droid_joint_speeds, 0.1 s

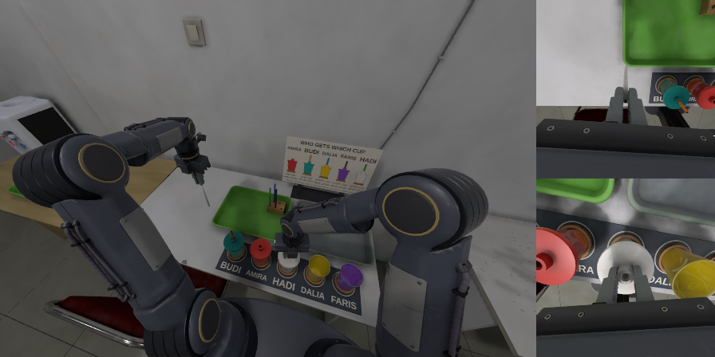R joints -39 45 -1 113 -25 37 46, 340 23 125, 0 0 -100, 26 -97 0, 20. L joints 17 18 -2 83 -19 73 -19, 452 411 296, 0 0 -100, -9 -100 0, 6. Torso joints 527. Base. Camera 50 24 790, 69 19 -70, 27 -96 0

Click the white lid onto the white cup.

[-0.02, -0.15, 0.04, 0.03, 0.04, 0.12, -0.01, 0.90, 0.00, -0.02, 0.00, 0.01, 0.00, 0.00, 0.00, 1.00, 0.000, 0.000, 0.000, 0.00]
